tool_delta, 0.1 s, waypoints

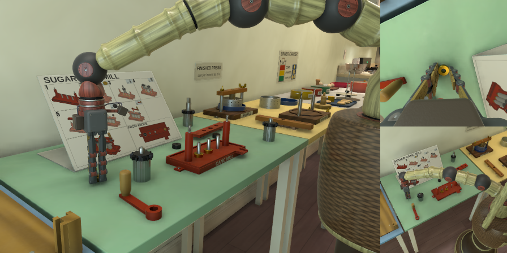R -246 331 765, 0 100 0, -55 0 84, 29. Base. Camera 355, 1 25 97, 100 -3 0

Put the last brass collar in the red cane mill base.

R500500500500500500491 B500500500
